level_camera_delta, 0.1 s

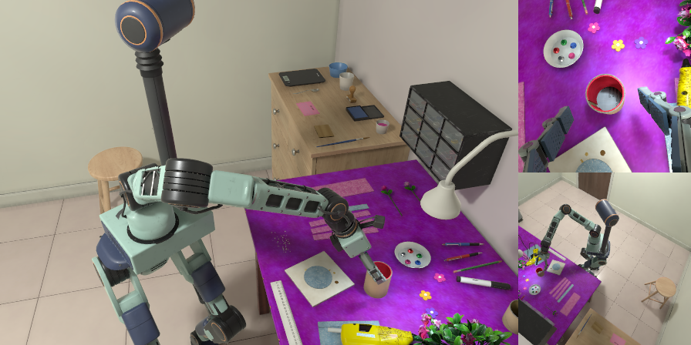R 284 904 752, 49 87 10, 19 1 -98, 100. Camera 1776, -2 61 79, 100 3 0

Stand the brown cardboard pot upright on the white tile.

R501502500500500500500
